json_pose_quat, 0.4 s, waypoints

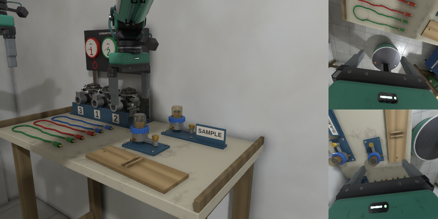R 683 -165 159, 0 0 -100, -100 7 0, 110. L 511 156 253, -1 -1 -100, 0 -100 1, 110. Camera 139 -613 296, 82 51 -24, 53 -85 0
{"right": {"position": [0.683, -0.165, 0.159], "rotation": [0.001, 0.681, -0.733, 0.000], "gripper": 0.110}, "left": {"position": [0.511, 0.156, 0.253], "rotation": [0.004, 1.000, 0.000, -0.005], "gripper": 0.110}}

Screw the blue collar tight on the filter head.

{"right": {"position": [0.650, -0.170, 0.168], "rotation": [0.002, 0.746, -0.665, -0.004]}, "left": {"position": [0.512, 0.156, 0.253], "rotation": [0.003, 1.000, 0.000, -0.004]}}
